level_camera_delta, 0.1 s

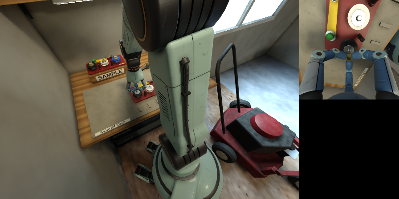R -75 493 445, 1 100 1, 23 1 -97, 12, tips 0 -14 131, 12 7 131, -12 7 130. Base. Camera 574, 0 80 60, 100 0 0

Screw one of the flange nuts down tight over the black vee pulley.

R501502501499501501488t500505497i494496497m506496496 B500500500
